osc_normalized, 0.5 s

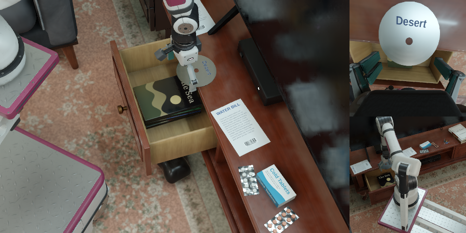R 694 -371 202, 1 0 -100, -63 -78 0, 120. Camera -132 -760 1457, 46 23 -85, 46 -89 1

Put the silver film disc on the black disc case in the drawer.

[0.034, -0.034, -0.058, 0.000, 0.000, 0.000, -0.82]
